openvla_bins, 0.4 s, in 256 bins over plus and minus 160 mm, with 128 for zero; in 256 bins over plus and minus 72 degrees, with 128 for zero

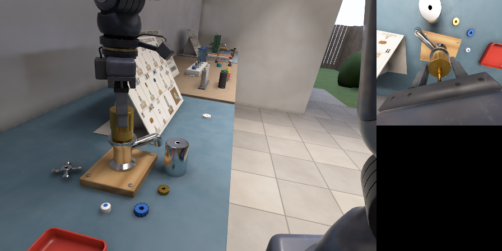R -138 -22 471, -10 90 42, 29 43 -86, 56. Camera 1194, 11 -90 -42

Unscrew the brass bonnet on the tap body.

129 128 128 125 157 141 129
